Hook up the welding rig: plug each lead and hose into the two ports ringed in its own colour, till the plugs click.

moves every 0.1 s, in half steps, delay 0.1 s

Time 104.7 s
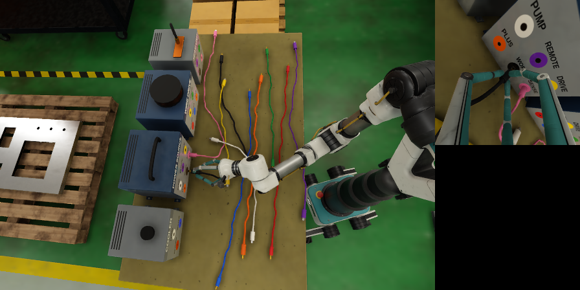C570 R444761314415552508482457589014t500484699i510504698m487507699e586749340

R490496505496492500500
R493496509494488501500
R491496507494490501500
R488498505t499511496i495498498
R486498503t499513495i493497497m514489493
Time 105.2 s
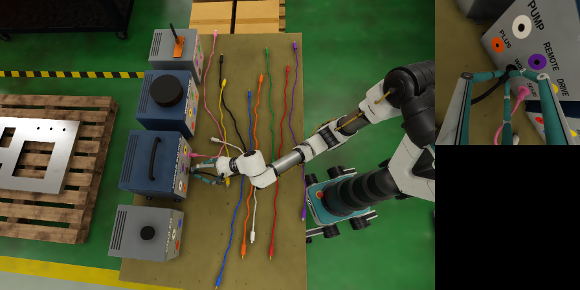C570 R442761315415552501477461589014t500484699i509504698m487506699e585749344

R488498501500498500500t499514495i491496497m516488493
Rt499515494i491495496m517488492
Rt499515495i491495497
Rt499514495i492495497
hold
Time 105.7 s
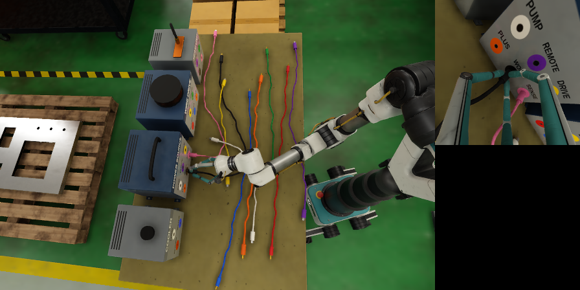C570 R441761315415552500476461589013t500484698i508504697m486505698e584748345

hold
R500498500t499522492i483490493m526484488
R502498500t499518494i486492494m521487491
R504498500t500506498i495497498m507496497
Rt500499500i501500500m499500500
Rt500498500i501501500m499500500
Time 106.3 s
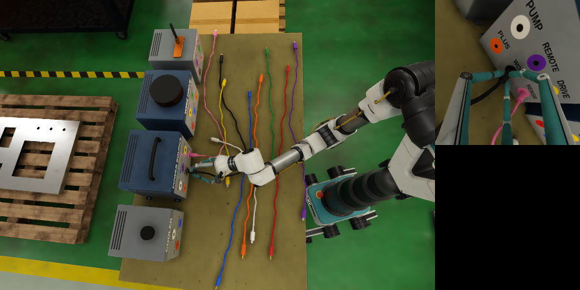C570 R441761315415552500476461589015t500483698i508504697m485506698e584749345

Rt500498500i502501500m498500500
Rt500498500i503502500m498501500
Rt500498500
hold
hold
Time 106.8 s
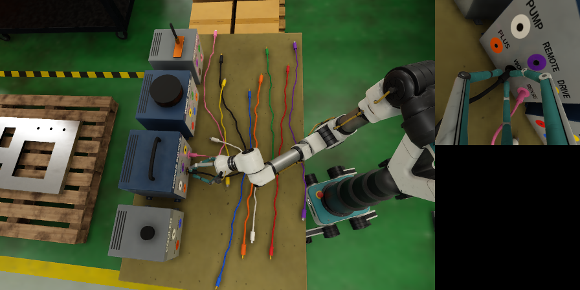C570 R441761315415552500476461589022t500479699i512506697m483507699e584749345

R504500500500500504500
R504502500501502510500
R504508500502502520500e530508501
R504512500503502528500t500500501i502502503m502502501
R506512497503500526500t500506501i500501503m504501501
R506510497502500518500t500509501i499500502
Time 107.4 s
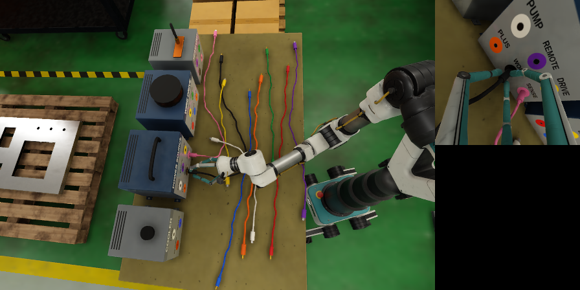C570 R441762315410543502482457589023t500479699i513508699m483508699e590750344

Rt500505500i500499500m504498500
Rt500504498i494495497m505497498
R500498500500500502500t500512495i482488492m516491494
Rt500521491i471482486m525486488
R500494500t500524490i469480484m527485486
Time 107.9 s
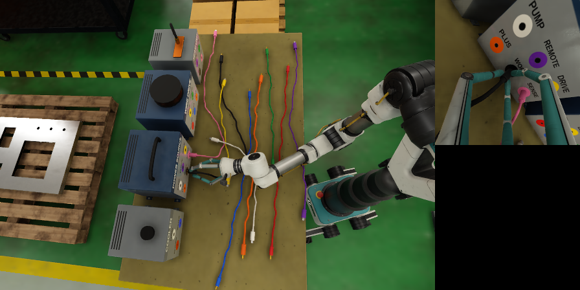C570 R441763315407537502484456588014t500484699i512508699m490506698e592750343

R498494500t500517494i478485490m517490492
R492494501t500515495
R486494501
R482496502t500518494i476483489m520489491
R478496502t500522492i475482488m524489489
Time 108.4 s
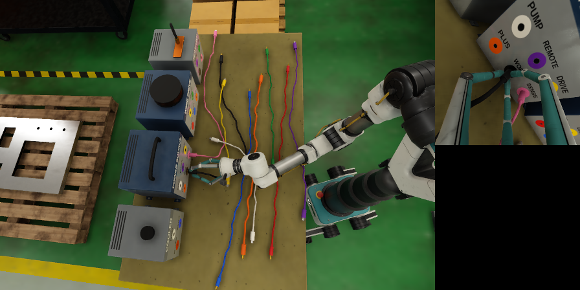C570 R440762315407537502484456588013t500484699i510508698m490504698e591750343

R476496502t500525491i473481487m527488488
R474498503t500524491i472482486m527486487
hold
hold
hold
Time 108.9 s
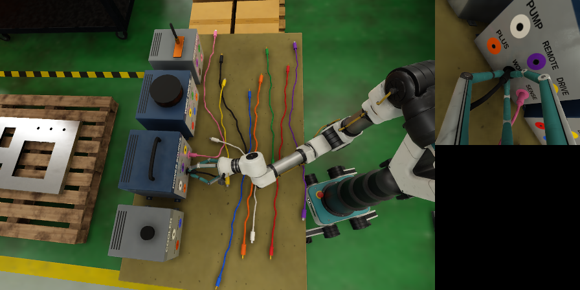C570 R439762315407537502484456588013t500485698i509507698m490504697e590750343

R486498499
R492498499
R496498498
R502496500t500518494i478486490m521490491
R504494500t500506498i492495497m507496497
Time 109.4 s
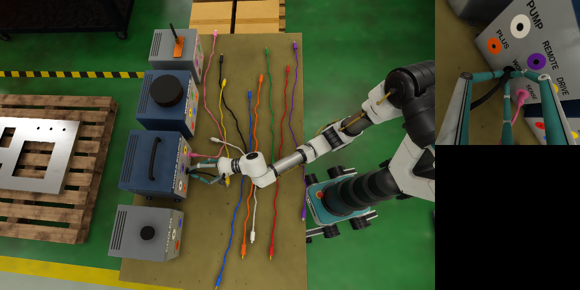C570 R439762315407537502484456588013t500485698i510508698m490504698e590750343

R506490499t500499500i501500500m499500500
R514476497t500499500m499500500
R521464494500498500500t500499500i502501500m499501500e506500518
R534456482500490500500t500499500i502501500m499501500
R546458473502482496500t500496499i507504500m496503499
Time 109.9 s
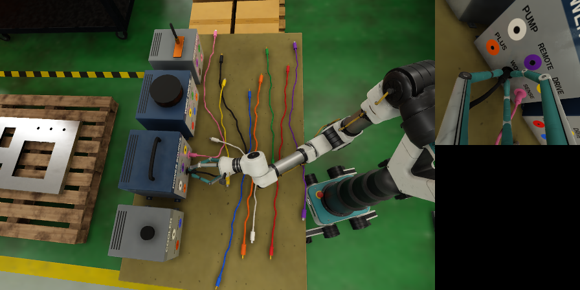C570 R441758315407537501483456588019t500481699i512509698m487506698e591750345

R554472456501472494500t500495500i507503500m494505500
R557482446501462492500t500497501i507502501m494505501
R560494436503456490500t500499501i504501501e496486599
R561496432503452490500e485478608
R561498430505450487500t500499500
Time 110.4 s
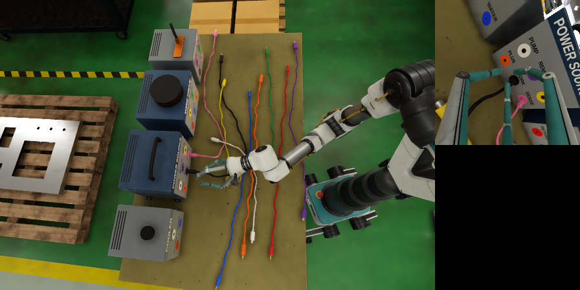C570 R454755301413543476456456579033t500477699i520512699m480511699e593749360

R563500427505450487500i501500500
R563498427505450489500
R561498428505450489500
R559498428507450489500
R559498428507450489500e435446577
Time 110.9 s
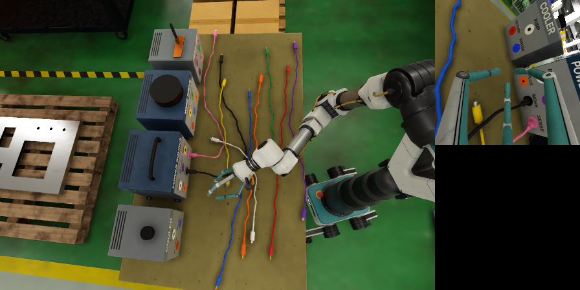C570 R466756286428550452432458560034t500476699i521512699m480511699e585742378

R559500428507450491500
R559498428507450491500
R559498428509450493500
R559498428509450493500
R559500426511450493500
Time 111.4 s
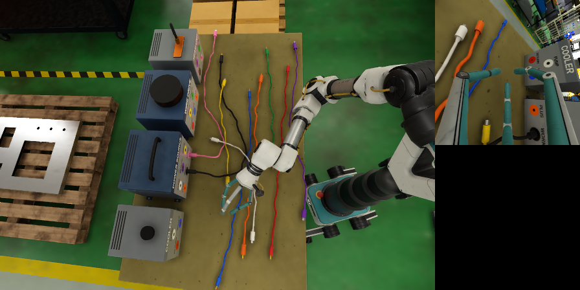C570 R480757269453557433413459527034t500476699i521512699m480511699e572732387

R559498426509450493500
R559498424512450495500
R557498424512450495500
R555498426512452497500
R551498431510456497500
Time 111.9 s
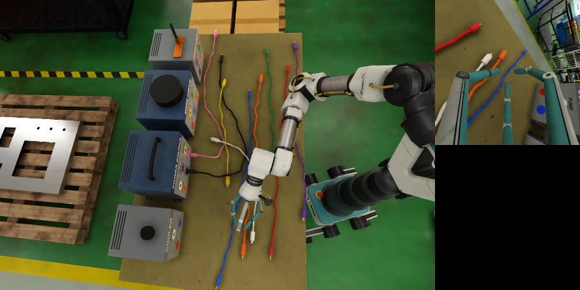C570 R493757253479564426408462493034t500476699i521512699m480511699e557724385

R545498443508464499500
R534496456506472499500
hold
R509498489
hold
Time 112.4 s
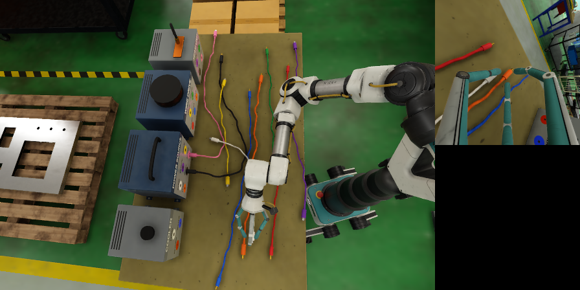C570 R499757247490567426410462478034t500476699i521512699m480511699e549722380

R504498498
hold
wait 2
R497504490504508498500
R492510481506516497500
R484520463510528497500
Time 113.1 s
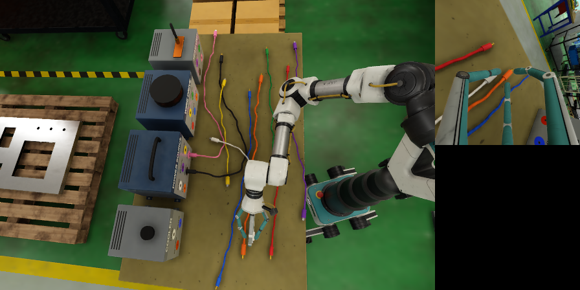C570 R498758245488568428409464481034t500476699i521512699m480511699e549723378

R477528454514536497500
R477534452514538497500
R480536458514534497500
R487538471
R494538484504512500500t500502500i498499500m501499500
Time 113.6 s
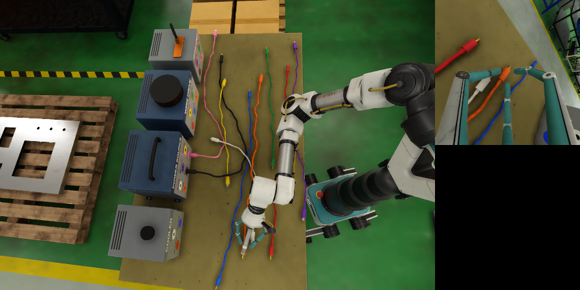C570 R493765238476574437406467498034t500476699i521512699m480511699e551730363

R499534492t500508500i496498500m503498500
R502526496t500504500
R502518498t500505500i496498500m503498500
R502512498t500504500i496498500m503498500
Ri496498500m503498500
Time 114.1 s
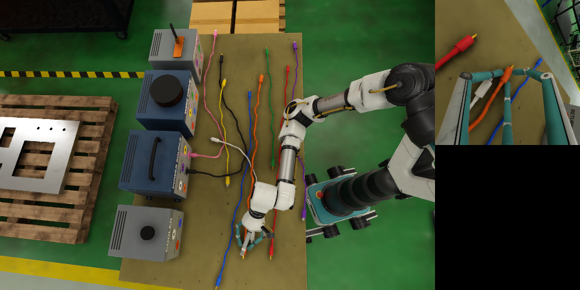C570 R492771237474574438406467500022t500484699i515509699m484510699e553732361

Rt500501500i498499499m501498500
R500506500t500505498i492495497m508493497
R500506500498500502500t500511496i485491494m515489494
R502506502488500505500t500513495i483490493m517488493e517506524
R505508506479500510500
R505508508469500513500i484492495
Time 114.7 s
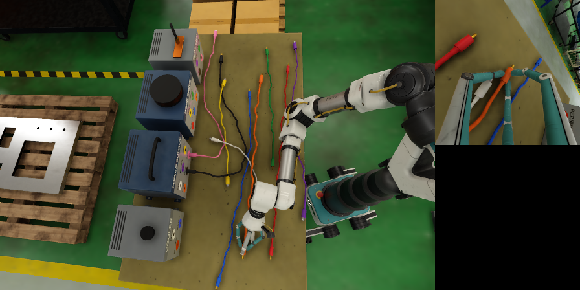C570 R492771237473570434406465502016t500486698i511507697m487509698e556733364

R505504510465500516500i486493495m515487493
R505490508469500513500
R505474506479500510500i489494496m515486493
R502446502i492496497m515486493
R502428500494500505500t500507498i498499500m510489496
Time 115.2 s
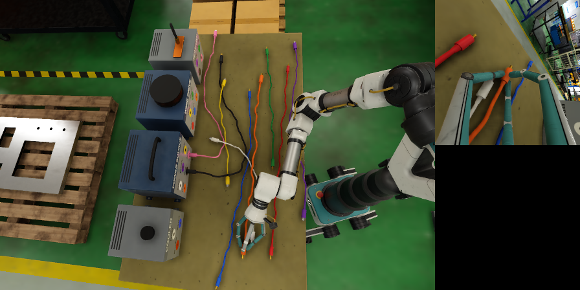C570 R493768238468555423409459508013t500486698i508505697m487509698e564736371

R502422500
R504436500m510489495
R504458500t500508497m510489495
R502478498t500510497i496498499m512488494
R502490498t500512496i494497498m514487493
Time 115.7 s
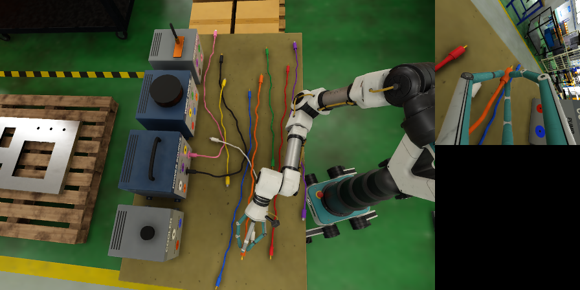C570 R493756238467553422410458509014t500485698i508505697m486508699e561734372

Rt500514495i493496497m516486492
hold
Ri494496498m516485492
hold
R500498502500504500500
R495498509502510500500
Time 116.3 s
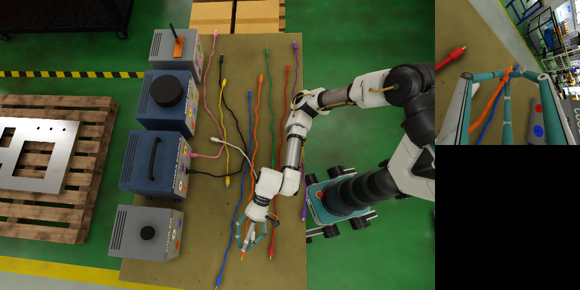C570 R492756238467553422410458509013t500486698i508505697m486508698e561734372

R488498521502518500500
R479498534502530502500t499514495i495497498e540522494
R473500549504540502500e553532489
R466498558504548504500t499514495i496497499m516484491
R462498560504550504500t499511496i500499500m513486493
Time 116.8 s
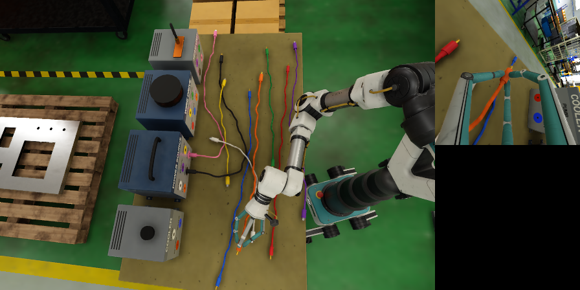C570 R487756246452554431414457527013t500486698i508505697m486507698e569739369

R460498560504552504500t499510497i502500501m511488494
R460498560506552503500t499510497
R460498560506552501500t499510497
R460498560506552501500t499510497e537522444
R458498559506552501500t499510497e526518441
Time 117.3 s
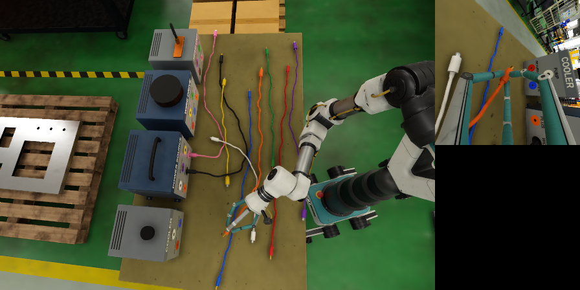C570 R477756258432555452427455551015t500485698i509506698m486507698e580746359

R458498559506552501500i500499500e520514438
R458498559506552501500e512512435
R458498559506552499500e503506433
R457498557506552499500e493502432
R456498559506552499500e485498433
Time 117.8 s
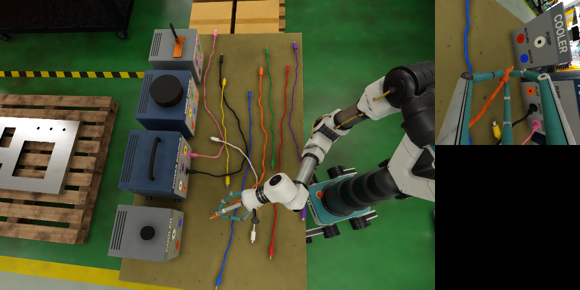C570 R466756274419557484452452574015t500485698i509506698m486507698e582748346

R453498557506552499500e479494434
R453498557506552499500e471490435
R453500557506552497500e463484435
R451506553504550498500
R449514549504544498500
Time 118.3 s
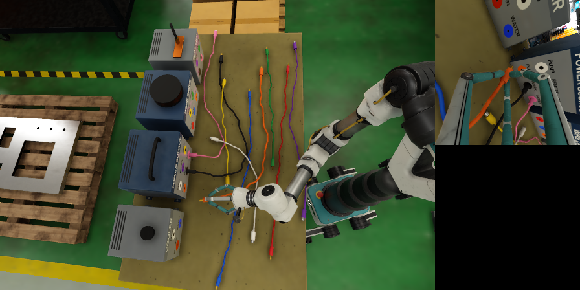C570 R457757287419558513478450584015t500485698i509506698m486507698e577746333

R447518537504534500500
R446520527502522500500
R451516517
R463510508
R476504502
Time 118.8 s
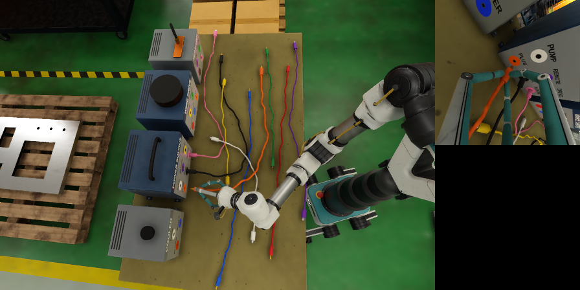C570 R446761295424558530494449586015t500485698i509505698m486507698e569742327

hold
hold
hold
hold
R498496498
R494498499
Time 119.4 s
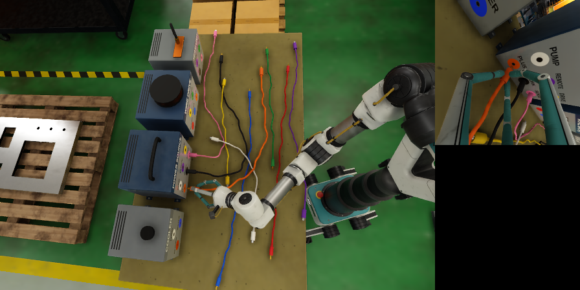C570 R444761295424558529494449586015t500485698i509505698m486507698e568742327

R490498501
R488498501
R488498501
R488498501500500498500
R488496501500498498500
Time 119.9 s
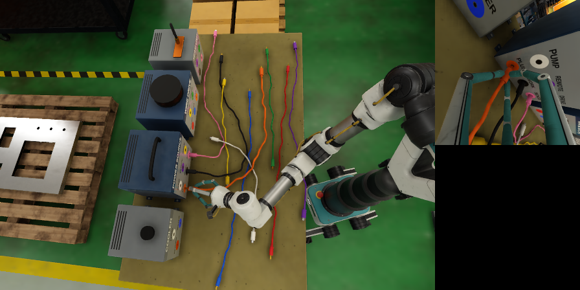C570 R442761295424558529494449586015t500485698i509505698m486507698e566741326

R490494501500496496500
R488496501
R486496501t499512496i499498500m513487494
R486496501t499513495i497497499m516486493
R488496501t499515495i495496499m517485492
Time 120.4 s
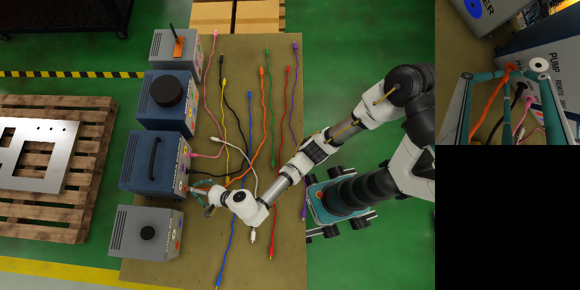C570 R439761296425560528491449586015t500485698i509505697m485507698e565740326

Rt499515495i496496499
Rt499513496
Rt499513495i497497499m517486492
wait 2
R500500500t499514496i498497500
R504500500t499510497i498498500m513489495e497500508
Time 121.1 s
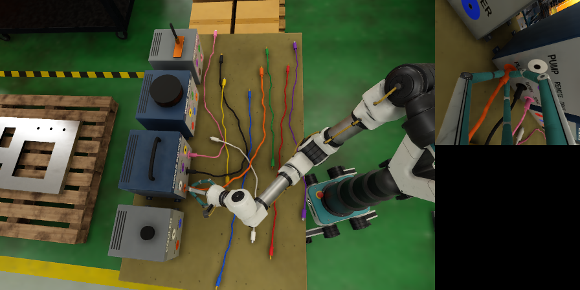C570 R439761296425560528491449586014t500485698i509505698m485507698e564740326

Rt500504499i499499500m504496499
Rt500499500i500500499m499500500
Rt500499500i501501500m499500500
Rt500498500i502501500m499500500
R504498500t500498499i503502500m498501499
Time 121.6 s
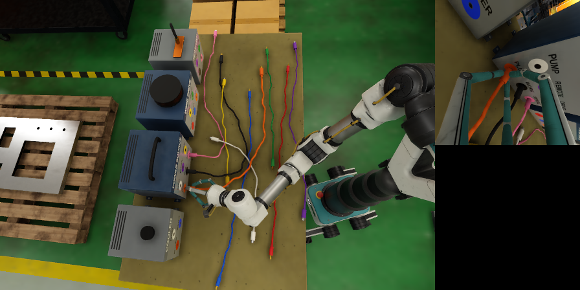C570 R439761296425560528491449586018t500483698i510506698m483508699e564740327

Rt500498500i502501500
Rt500499500
R502498498500500502500t500499501i505503501m500501501
R504498500499500506500t500498501i506503501m500501501
R504502500499498512500i506503501m500501501
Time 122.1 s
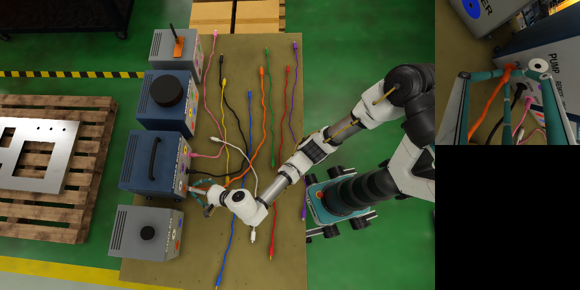C570 R439761296424558528492449586026t500480699i516509698m482510699e564740328

R506508501499496526500t500498501i504502501m499501501
R508512501500494536500
R508514499500494538500
R508510499500494536500t500499500
R506506497
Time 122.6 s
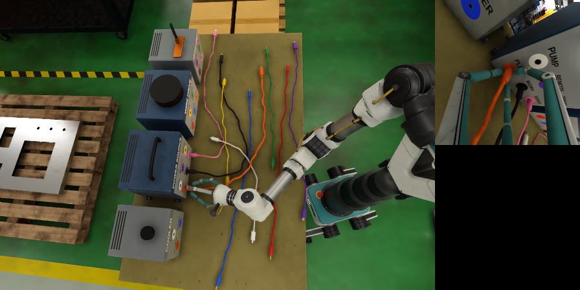C570 R439762296413542525500449586031t500478699i519511699m481511700e571744335

R506504497499496512500
R502498498
R502498498500498502500
hold
hold
